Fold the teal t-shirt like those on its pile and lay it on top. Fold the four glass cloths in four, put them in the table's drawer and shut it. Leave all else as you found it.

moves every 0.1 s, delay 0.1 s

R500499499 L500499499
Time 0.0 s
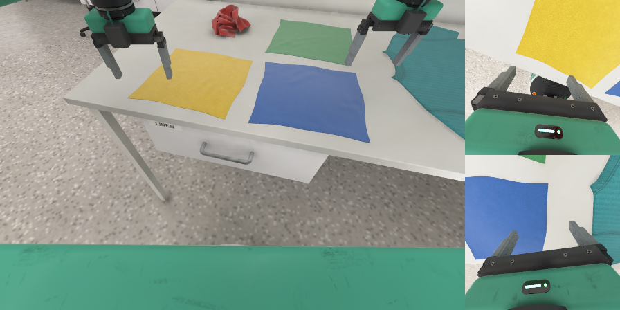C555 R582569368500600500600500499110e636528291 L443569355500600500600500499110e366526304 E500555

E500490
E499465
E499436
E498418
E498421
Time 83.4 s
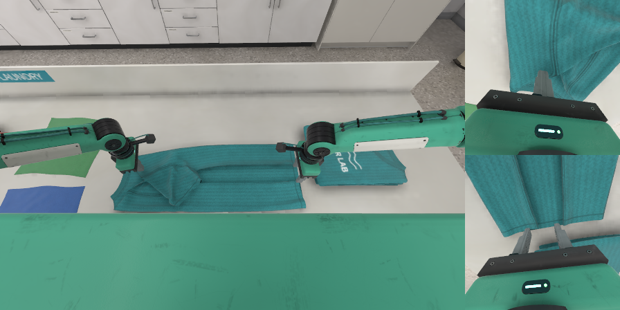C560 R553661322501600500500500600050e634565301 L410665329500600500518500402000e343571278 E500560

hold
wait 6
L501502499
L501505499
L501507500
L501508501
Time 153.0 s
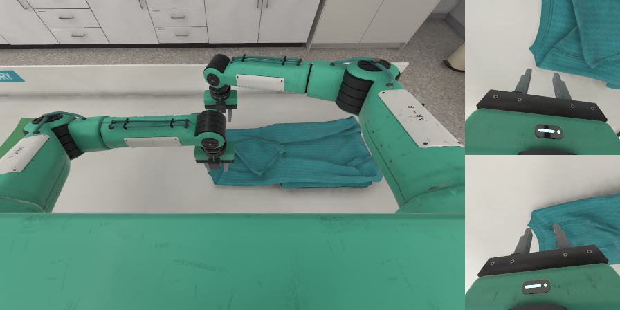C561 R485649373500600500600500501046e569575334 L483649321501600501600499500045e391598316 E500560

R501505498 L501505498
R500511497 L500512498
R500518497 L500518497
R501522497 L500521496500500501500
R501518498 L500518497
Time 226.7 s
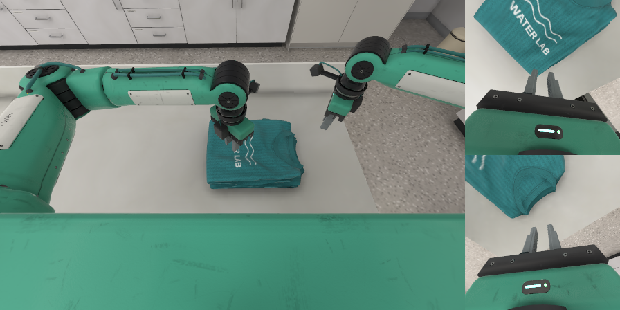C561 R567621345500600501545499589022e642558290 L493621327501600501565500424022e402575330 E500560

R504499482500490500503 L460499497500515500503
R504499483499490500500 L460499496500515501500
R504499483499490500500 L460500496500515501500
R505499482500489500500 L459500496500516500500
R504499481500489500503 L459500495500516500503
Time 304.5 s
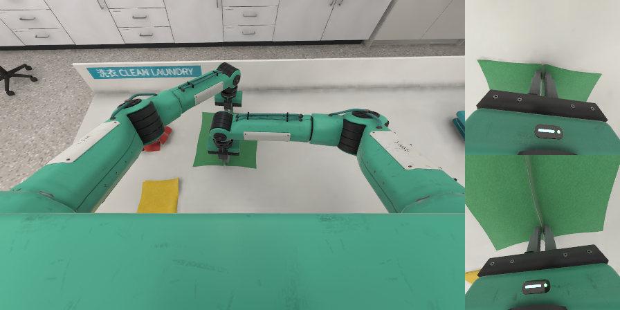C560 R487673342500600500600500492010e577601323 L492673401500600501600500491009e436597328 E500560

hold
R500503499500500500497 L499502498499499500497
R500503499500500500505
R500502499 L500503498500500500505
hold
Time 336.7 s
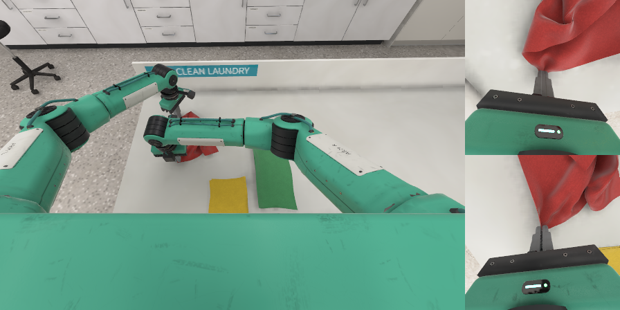C561 R439669340499600508600501504002e533603321 L434673399500600500459500409000e392594319 E500560

R491502496494501500500
R496500498497501500500
hold
hold
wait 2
L501493499500498501510
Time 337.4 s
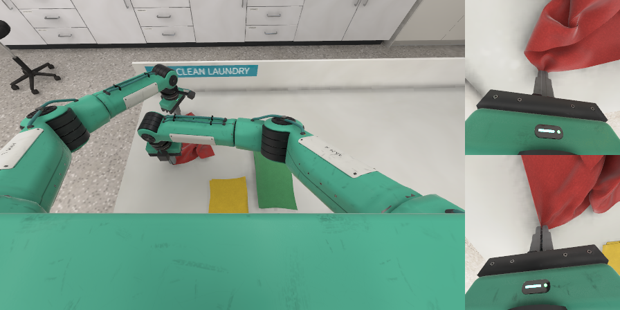C561 R436671338500600500600500502002e527602319 L434673399500600500459500409000e392594319 E500560

L501488498499495501509
L502487498500490500500
L502489498500485500500
L502490498500483500503
L504492498500482500507
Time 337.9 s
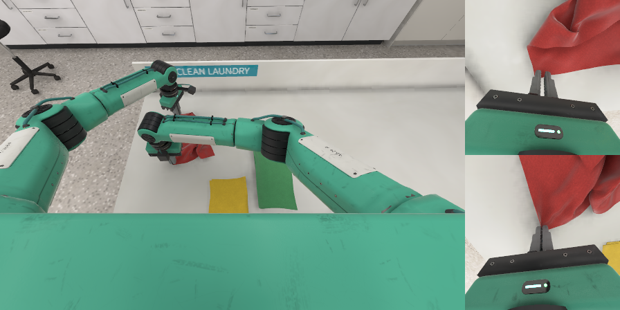C561 R436671338500600500600500502002e527602319 L435668398499600499473499404008e391593319 E500560

L504493497500482500500
L505494496501483500503
L505494495501483501500
L506495495500483500504
L506495495500482500500
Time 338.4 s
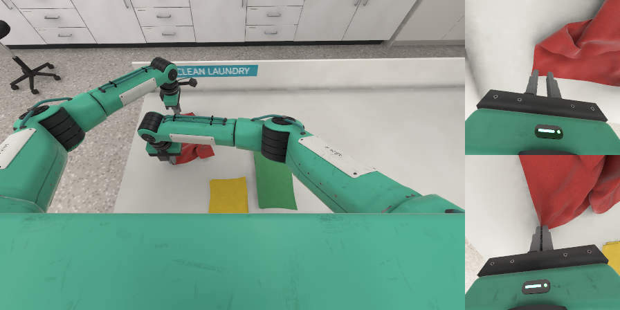C561 R436671338500600500600500502002e527602319 L437665397499600500507500400018e390593318 E500560

L506496495500482500503e502499502
L506497495500483500500
L505497496500483500504
L504498496500483500500
L504498496500483501500
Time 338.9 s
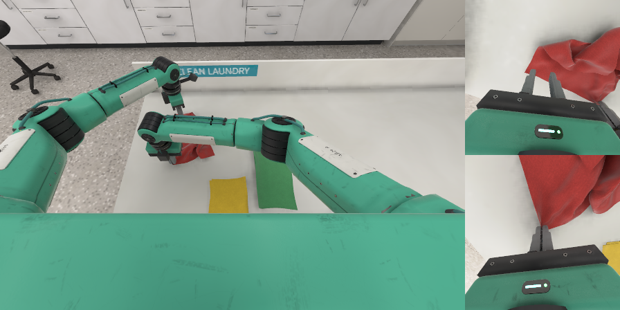C561 R436671338500600500600500502002e527602319 L439664395500600500540500408029e389593317 E500560

L503498497500483501500
L503498498500482500503
L502499497500482500500
L502499497501483500500
L502499498501483500500
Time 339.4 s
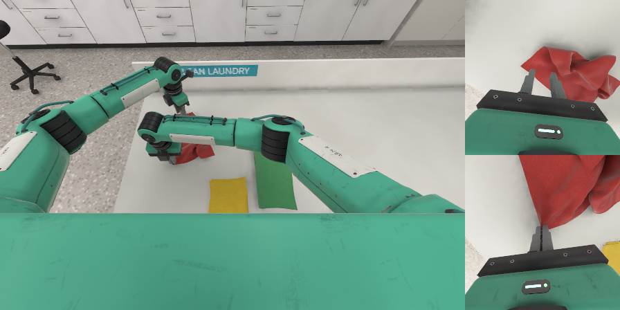C561 R436671338500600500600500502002e527602319 L440663394499600499566500425032e390595317 E500560

L501499498500482500500
L502499497500482500500
L502499498500483500503
L502499498500483500500e503500502
L501500498500483501500
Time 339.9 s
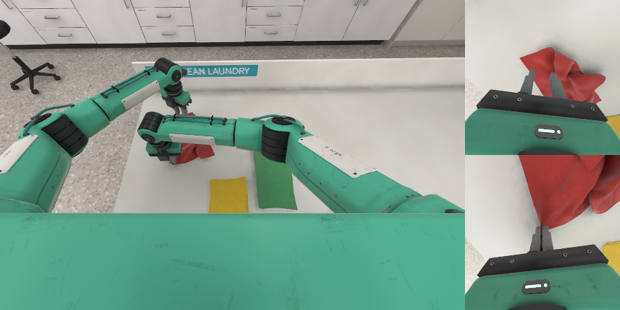C561 R436671338500600500600500502002e527602319 L441663393500600499587500452032e390597316 E500560

L501500498501483501500
L502501498501483500500
L501501498500482500500
L501501498500483500503
L501501499500487500500
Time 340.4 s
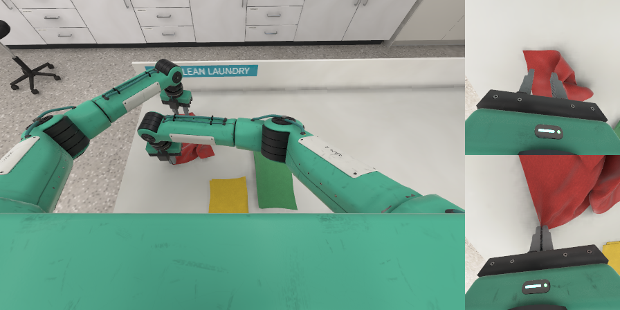C561 R436671338500600500600500502002e527602319 L441664393499600500599501483035e390598315 E500560

L501500499500491500500
hold
L500499499500499500500
hold
hold
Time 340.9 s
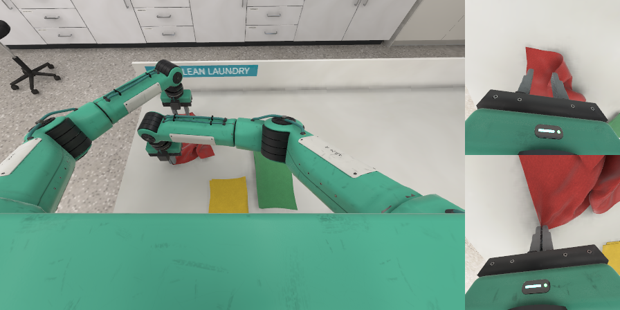C561 R436671338500600500600500502002e527602319 L441665393500600499600500501038e391600315 E500560

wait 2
L500501501
L499504503
L498507505
L498508507501500500500
L497509508
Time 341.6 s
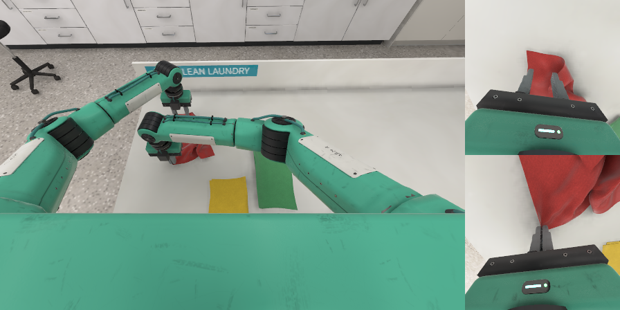C561 R436671338500600500600500502002e527602319 L440667394500600499600500501038e392600315 E500560

L497509507
L498507505
L499504504
hold
hold
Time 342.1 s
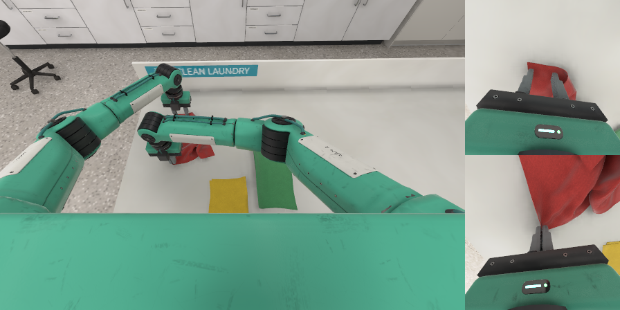C561 R436671338500600500600500502002e527602319 L439672398500600500600500502038e396601317 E500560

hold
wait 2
L501500499
L501502499
L501502499
L500502499
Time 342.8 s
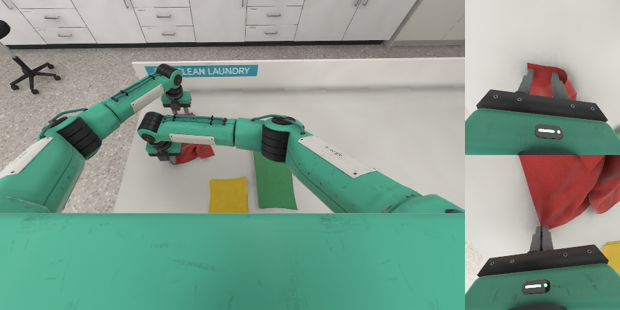C561 R436671338500600500600500502002e527602319 L439672398500600500600500502038e396601317 E500560

hold
L500502498
hold
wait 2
L500502498500499501496
hold
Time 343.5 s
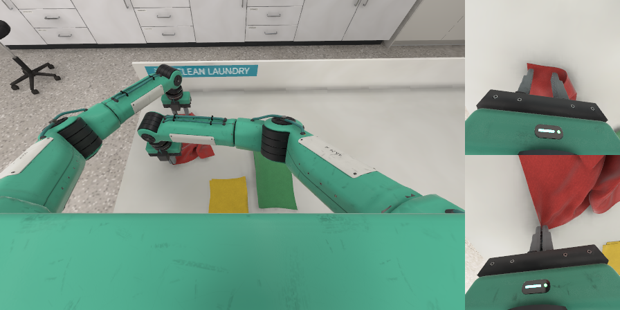C561 R436671338500600500600500502002e527602319 L439673399500600500600500502038e396601317 E500560

hold
hold
L500503499500500500495
hold
L500502498
hold
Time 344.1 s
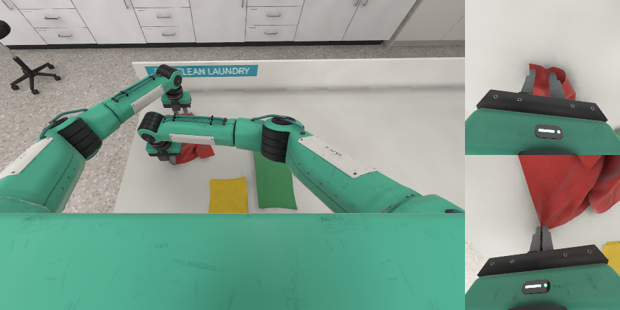C560 R436671338500600500600500502002e527602319 L439673399500600501600500502030e396601317 E500560

L500502498500500501496
hold
hold
hold
L500502498499500500495
hold
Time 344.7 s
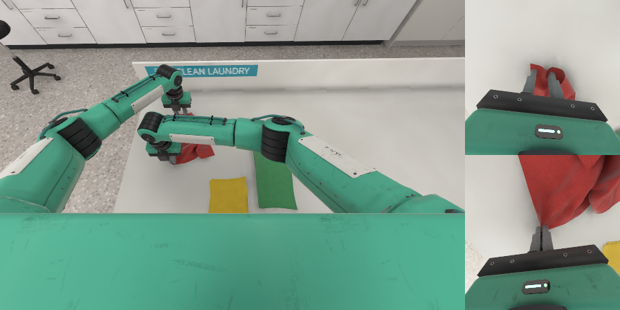C561 R436671338500600500600500502002e527602319 L439673399500600501600500502026e396601317 E500560

hold
hold
L500502499500500501496
hold
L500502498500500500500
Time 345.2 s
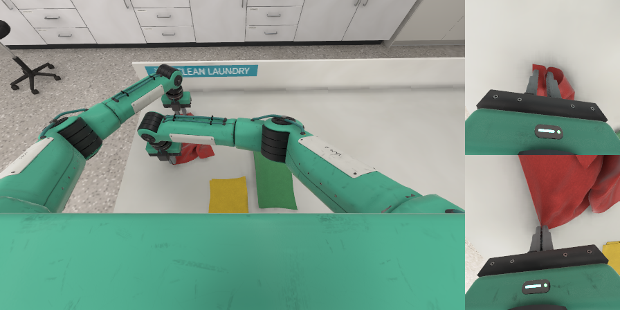C560 R436671338500600500600500502002e527602319 L439673399499600500600501502017e396601317 E500560

hold
L500502498500500500495
hold
hold
hold
L501502499500500501497
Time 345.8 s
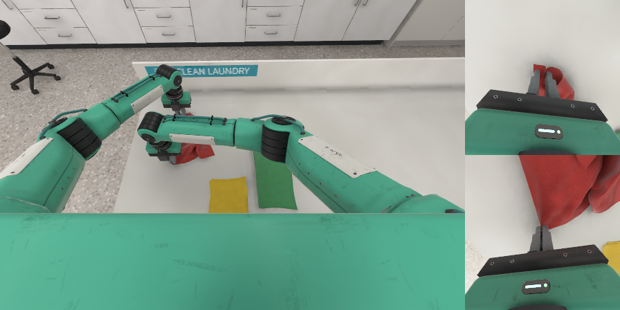C561 R436671338500600500600500502002e527602319 L438673399500600501600500502013e396601317 E500560

L501502498500500500497
L500502498500500500497
hold
L500502499499500500497
hold
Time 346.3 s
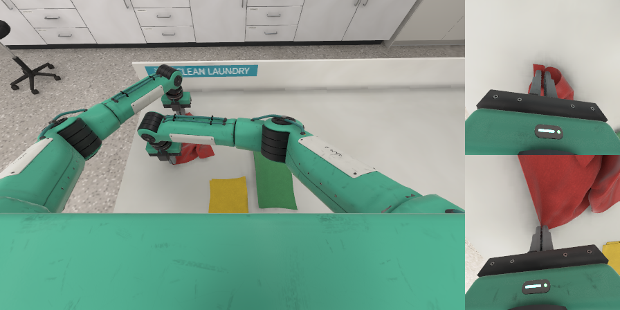C561 R436671338500600500600500502002e527602319 L439673399500600501600500502003e396601317 E500560

hold
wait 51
R502490499 L501495498
R503480499 L501487498
R506472499 L503477499
R508466498 L506471498
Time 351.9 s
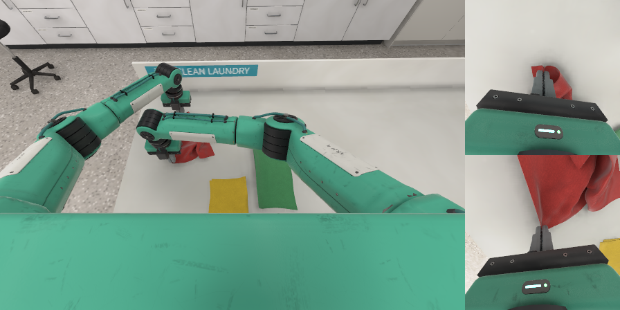C561 R436668338500600500600500502002e528601320 L439672398500600500600500502003e395601317 E500560

R510465498 L508469498500500501500
R512467498500500499500e510485510 L509471498
R514468498 L511472498
R516469499 L514471498
R520470498 L519471498
